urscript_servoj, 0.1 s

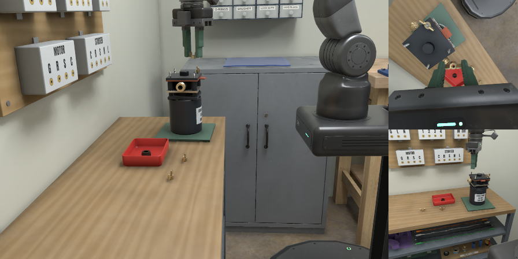R joints -14 22 88 0 69 -39, 500 43 256, 0 1 -100, -79 61 0, 31. Torso joints 459. Camera 439 1136 370, 6 -95 -30, -100 -5 -3
servoj([-0.2422, 0.3921, 1.5433, 0.0062, 1.2058, -0.6753])
rq_move(184)
set_torso([0.459])

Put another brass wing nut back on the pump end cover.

servoj([-0.2155, 0.4082, 1.5745, -0.0003, 1.1606, -0.7488])
rq_move(254)
